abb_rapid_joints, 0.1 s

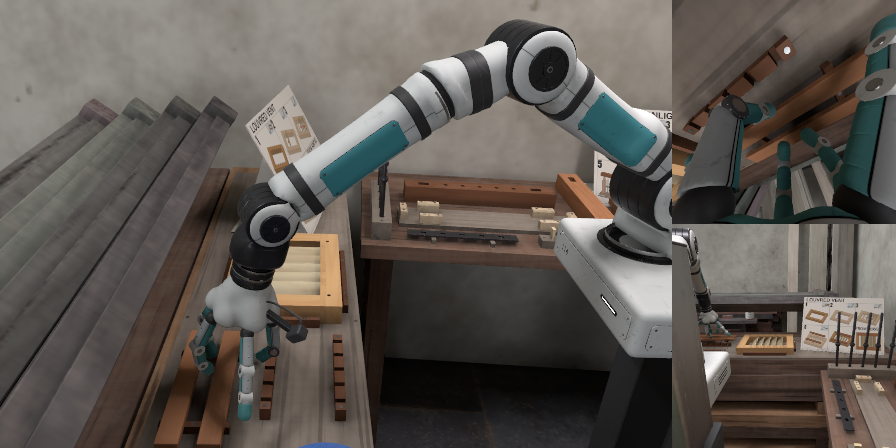R joints -16 49 76 -6 42 19, 746 178 870, 24 0 -97, 97 0 24, 45, tips 0 -30 146, 113 -37 129, 18 24 147, -18 25 147, -112 -37 130. Torso joints 640. Camera 619 901 1446, -3 -90 -43, -100 2 4
MoveAbsJ [-15.8,48.5,75.7,-5.8,42.2,19.5], vmax, fine, tool0;
g_MoveTo 45.1;
Set_thumb [0.0,-30.3,146.4];
Set_index [112.7,-36.6,129.1];
Set_middle [17.7,24.5,146.8];
Set_ring [-18.4,25.1,146.7];
Set_little [-112.1,-36.7,129.8];
Set_torso [639.7];

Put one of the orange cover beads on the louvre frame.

MoveAbsJ [-16.0,49.1,74.9,-5.6,42.0,19.6], vmax, fine, tool0;
g_MoveTo 45.5;
Set_index [113.2,-36.7,129.5];
Set_middle [17.9,24.7,147.1];
Set_ring [-18.6,25.6,146.6];
Set_little [-112.9,-37.0,129.0];
